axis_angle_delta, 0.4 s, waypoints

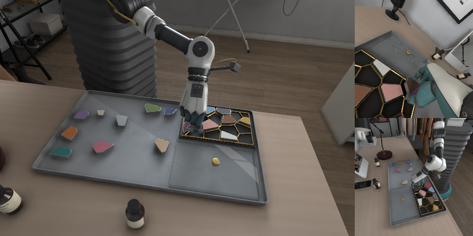R 584 -237 53, 0 0 -100, 45 -89 0, 24, tips 15 20 124, 15 73 125, 7 45 62, -10 43 56, -22 42 51. Base. Camera 787 -681 544, -38 61 -70, 82 57 5

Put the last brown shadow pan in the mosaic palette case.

position: 0.2 0.1 -0.3; rotation: 0.32 -0.90 0.30 0.1; gripper: 0.9; thumb: 0.1 1.1 -0.2; index: 0.1 -1.2 -0.2; middle: 0.0 0.0 0.0; ring: 0.0 0.0 0.0; little: 0.1 0.0 0.0
base: 0.0 0.0 0.0
